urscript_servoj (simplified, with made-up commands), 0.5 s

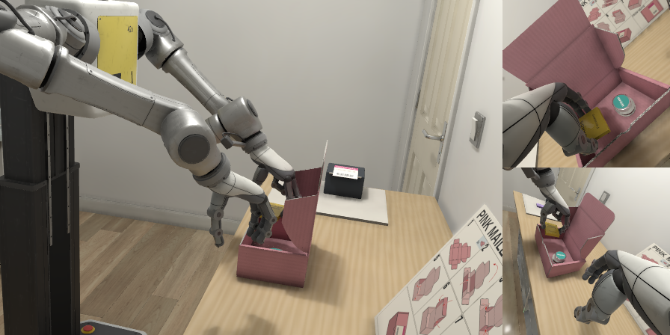R joints 51 92 -70 117 97 -28 -10, 560 -392 153, -1 9 -100, 74 67 5, 54, tips 13 16 134, 24 86 136, 7 87 136, -12 87 131. L joints 51 11 -66 102 15 -97 77, 578 -108 105, -1 1 -100, -100 10 1, 49, tips 13 -16 134, 25 -82 136, 7 -82 136, -12 -47 60. Torso joints 811. Base. Camera 753 -1254 559, -19 94 -30, 97 23 9
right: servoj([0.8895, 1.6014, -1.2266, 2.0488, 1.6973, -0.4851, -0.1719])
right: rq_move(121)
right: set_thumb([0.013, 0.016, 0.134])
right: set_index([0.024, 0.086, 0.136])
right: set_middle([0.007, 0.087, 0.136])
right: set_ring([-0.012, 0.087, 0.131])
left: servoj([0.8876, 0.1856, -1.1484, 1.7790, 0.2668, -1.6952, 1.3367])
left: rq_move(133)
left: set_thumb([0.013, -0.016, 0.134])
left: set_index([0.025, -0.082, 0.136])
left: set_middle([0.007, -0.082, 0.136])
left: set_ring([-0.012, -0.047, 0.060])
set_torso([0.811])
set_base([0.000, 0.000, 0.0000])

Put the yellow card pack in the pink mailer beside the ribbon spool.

right: servoj([0.8893, 1.6026, -1.2263, 2.0503, 1.6989, -0.4846, -0.1721])
right: rq_move(123)
left: servoj([0.8542, 0.1417, -1.2286, 1.5404, 0.2010, -1.4728, 1.3684])
left: rq_move(170)
left: set_thumb([0.014, -0.028, 0.133])
left: set_index([0.025, -0.076, 0.135])
left: set_middle([0.007, -0.077, 0.134])
left: set_ring([-0.011, -0.047, 0.060])
set_base([0.000, 0.000, -0.0004])
